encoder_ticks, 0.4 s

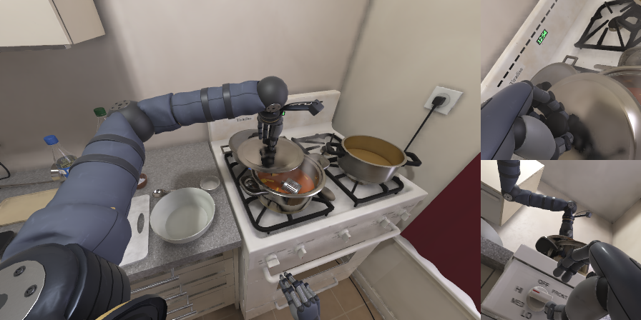R joints 21 17 -86 54 35 83 0, 383 48 821, 50 86 1, 1 -2 100, 35, tips 15 22 125, 23 72 125, 6 72 125, -10 40 66, -21 39 60. L joints 99 45 -86 101 62 -89 72, 605 224 1143, 0 1 -100, -95 -31 0, 16, tips 15 -34 123, 21 -65 124, 4 -66 125, -13 -63 122, -28 -65 110. Torso joints 748. Base. Head 32 38. Camera 124 46 1472, 67 42 -62, 53 -85 0
2288,2237,1069,2667,2442,2996,2047,35,15,22,125,23,72,125,6,72,125,-10,40,66,-21,39,60,3169,2564,1074,3192,2756,1041,2864,16,15,-34,123,21,-65,124,4,-66,125,-13,-63,122,-28,-65,110,748,0,0,2048,2412,2480

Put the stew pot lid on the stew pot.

2289,2239,1069,2674,2442,2992,2044,35,16,22,125,23,72,125,6,72,125,-10,41,66,-21,39,60,3153,2460,1056,3171,2731,1025,2947,1,17,-60,111,21,-50,119,5,-53,119,-13,-64,122,-28,-65,110,747,0,0,2048,2412,2480
